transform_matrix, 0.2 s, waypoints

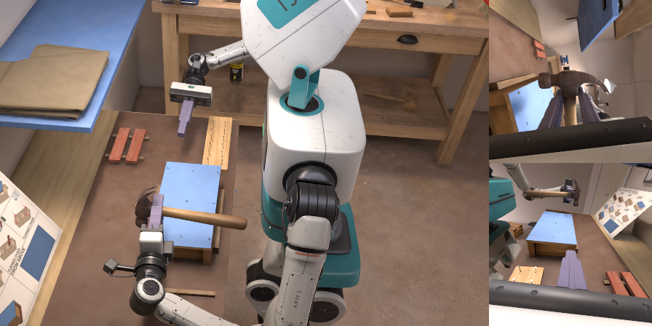R 379 -261 965, 11 93 -34, 99 -11 0, 0. L 389 115 1036, 5 -100 0, 0 0 100, 30. Base. Camera 216 1003 1974, -2 -75 -66, -100 -3 6
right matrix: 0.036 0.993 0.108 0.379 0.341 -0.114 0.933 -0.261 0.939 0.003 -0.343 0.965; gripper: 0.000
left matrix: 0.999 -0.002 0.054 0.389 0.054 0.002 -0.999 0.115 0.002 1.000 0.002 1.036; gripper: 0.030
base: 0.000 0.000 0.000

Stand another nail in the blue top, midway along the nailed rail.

right matrix: 0.074 0.980 0.186 0.346 0.334 -0.200 0.921 -0.301 0.940 -0.006 -0.342 0.959
left matrix: 0.999 -0.003 0.054 0.389 0.054 0.003 -0.999 0.114 0.003 1.000 0.003 1.037; gripper: 0.000
